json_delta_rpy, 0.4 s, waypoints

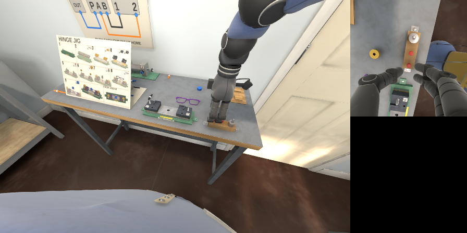R 492 5 73, 0 -1 -100, -98 -22 0, 26, tips 0 -25 177, 15 23 178, -15 23 178. Base. Camera 127 26 427, 62 25 -75, 38 -93 0

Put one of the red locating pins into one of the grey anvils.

{"arm": {"position": {"x": 0.5, "y": 0.0, "z": -20.8}, "rotation": {"roll": 0.1, "pitch": -0.1, "yaw": 0.2}, "thumb": {"thumb_x": 0.0, "thumb_y": 0.0, "thumb_z": -0.3}, "index": {"index_x": 0.0, "index_y": 0.4, "index_z": 0.1}, "middle": {"middle_x": 0.0, "middle_y": 0.4, "middle_z": 0.1}}}
